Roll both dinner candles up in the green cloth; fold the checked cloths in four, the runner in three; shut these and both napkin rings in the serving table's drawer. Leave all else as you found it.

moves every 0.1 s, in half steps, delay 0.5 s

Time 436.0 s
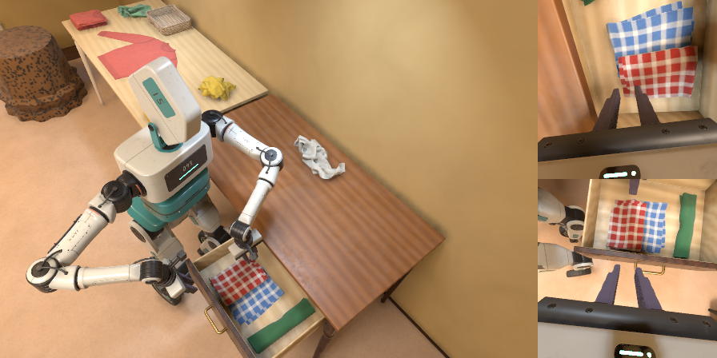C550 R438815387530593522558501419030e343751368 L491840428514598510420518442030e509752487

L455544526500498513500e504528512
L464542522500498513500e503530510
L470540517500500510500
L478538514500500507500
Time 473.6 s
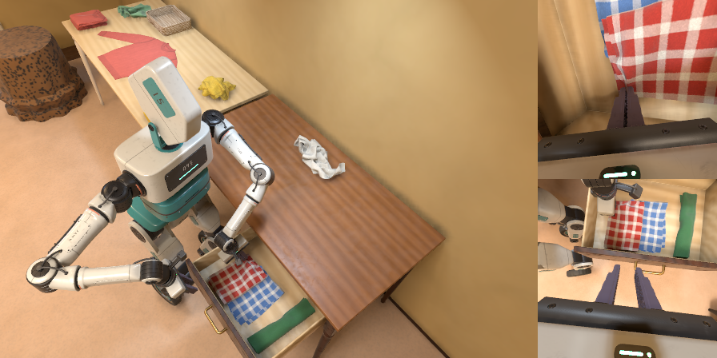C550 R438815387529593522558501419030e343751368 L482873446528593522427536442002e500766480

L496500498500502500512
L496500498
L496500498500500500510
L496498498
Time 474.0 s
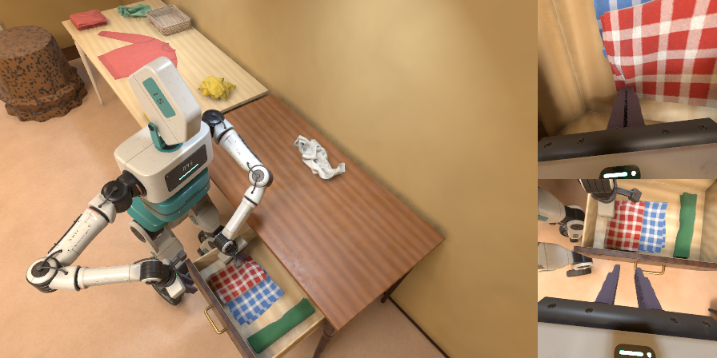C550 R438815387529593522558501419030e343751368 L482875446530593523427537442002e498768479

L496498498500500500512
L499498498
L496494498
L494484495
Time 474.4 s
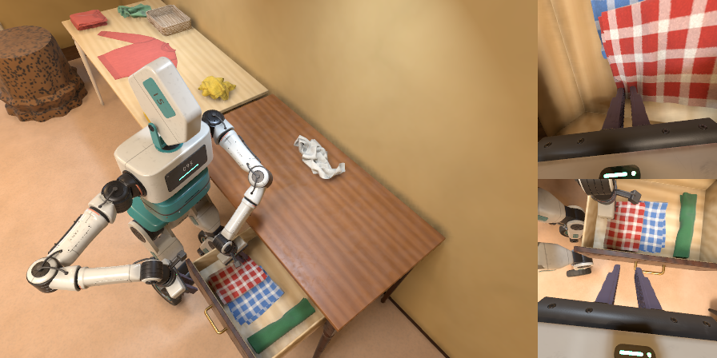C550 R438815387529593522558501419030e343751368 L482875446530593523427538443007e498769479

L491472492
L484460489
L482450489
L480442487
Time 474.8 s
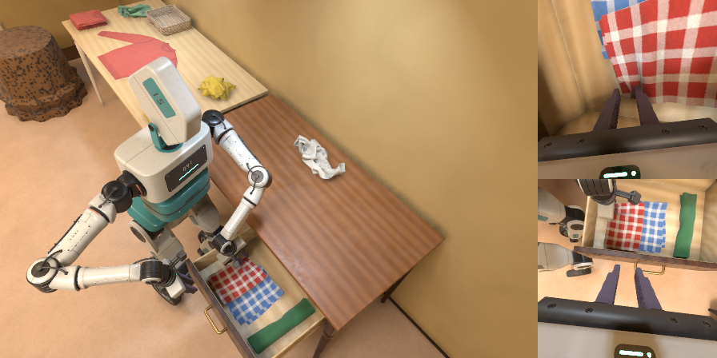C550 R438815387530593522558501419030e343751368 L481874445530593523427538443030e498769479

L482440489501500502500
L484440492496500505500
L486438495494500509500
L486436498493500510500
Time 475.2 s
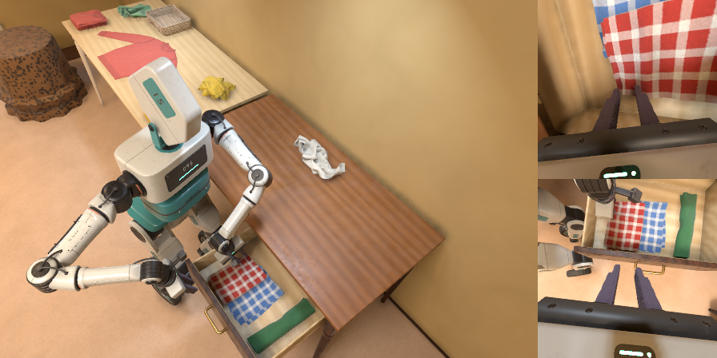C550 R438815387529593522558501419030e343751368 L479869444530593523427538443030e498766478

L484434499491500512500
L486430501490498513500
L490432503491498514500
L494456502
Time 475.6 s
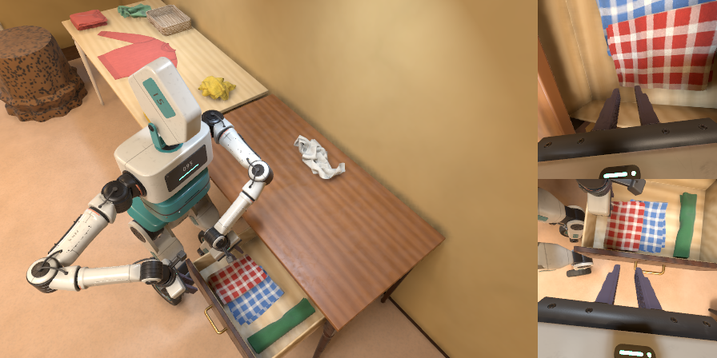C550 R438815387530593522558501419030e343751368 L475856441529593522427536442030e499758477

hold
hold
hold
hold
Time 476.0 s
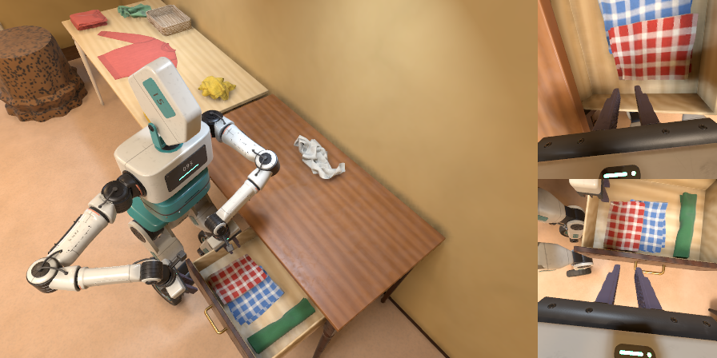C550 R438815387530593522558501419030e343751368 L472841441520597515424525440030e506749483

hold
R500492500 L499472506
R500482500 L500444513
R500476500 L502434516
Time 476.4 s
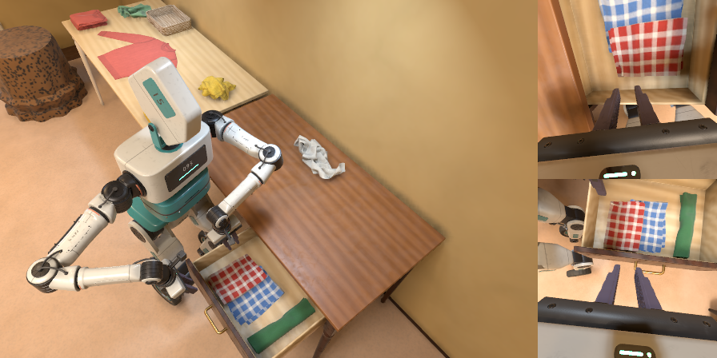C550 R438815387529593522558501419030e343751368 L471835441517598513423521439030e508746486

R500476500 L506438515
R500478500 L512442516
R500478500 L515446516500502500500
R503476500496502501500 L519450516497508500500
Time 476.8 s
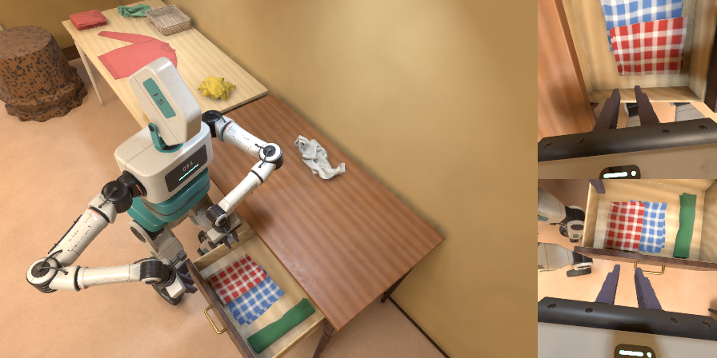C550 R438813387530593522558501419030e343751368 L471829443517598513423521439030e509743487

R503474498492502499500 L524454515496514498500
R508474497489502498500 L529454516495518496500
R511474494486504498500 L533454518495522496500
R515474494486504498500 L542456519494524495500
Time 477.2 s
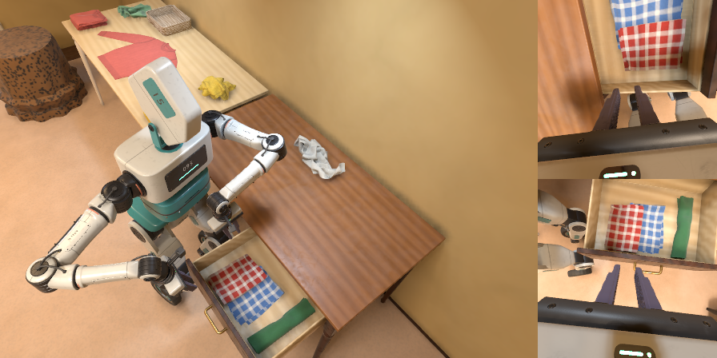C550 R437809387529593522558501419030e343751368 L473818446517598513423521439030e511737491

R517474492486504498500 L548458521494524495500
R519474488486504498500 L552458523494524492500
R523472488485504496500 L557460522494524492500
R526472485483504498500 L564462522494526492500
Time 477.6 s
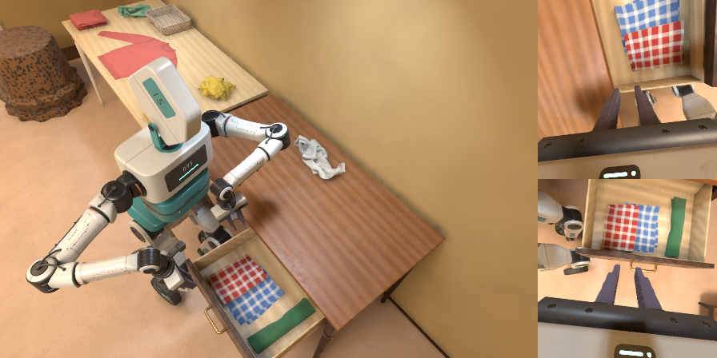C550 R439803386531594515557495418030e344750367 L478807449519598507417520448030e514731498

R528472484483504498500 L569464526493528490500e513490588
R532470483482504496500 L574466525493530488500
R534470482482504496500 L579466526493530488500
R536472481480506497500 L585470526495530486500
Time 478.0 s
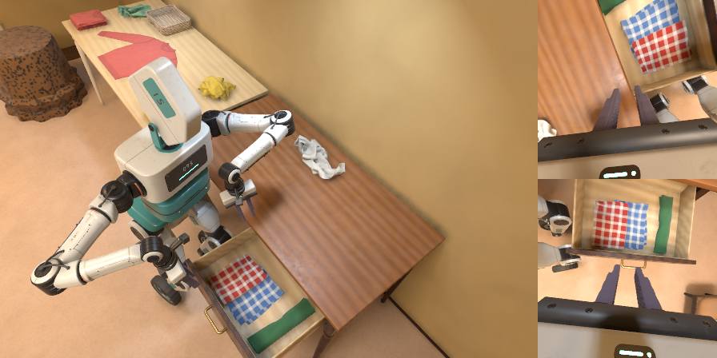C550 R443797384533594504554485417030e348749365 L489798454525597497410522463030e519727512

R537470480479506496500 L590472527494530485500
R539470478479504496500 L593474528495532484500
R537472480481504494500 L589478526495530484500
R525482486488504497500 L558488517496518488500
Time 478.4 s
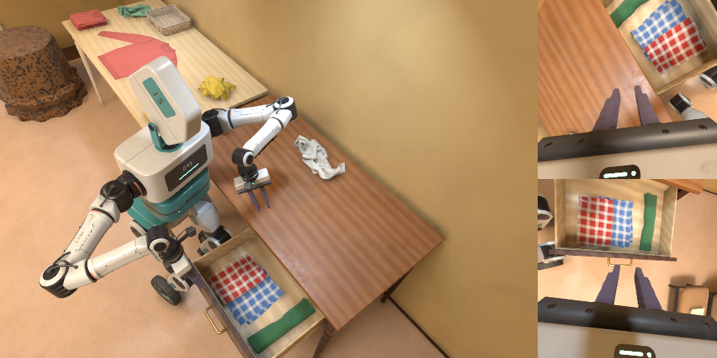C550 R449791381535593491551473418030e356748363 L504790459530594486406527482030e522725531

L520496507
hold
L499500498502500499500
hold
